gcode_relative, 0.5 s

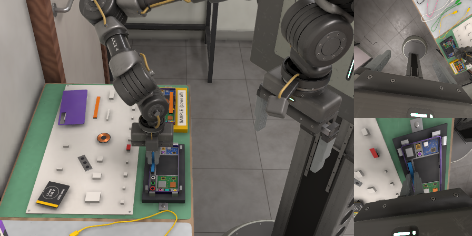R 346 -292 42, 0 0 -100, -77 64 0, 7. L 368 121 445, 0 0 -100, 0 -100 0, 110. Base. Camera 840 398 957, -48 -57 -67, -77 63 1

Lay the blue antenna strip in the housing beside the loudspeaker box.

T1 G91 G1 X0.7 Y-0.4 Z-4.1 A0.0 B0.0 C0.0 S5.0
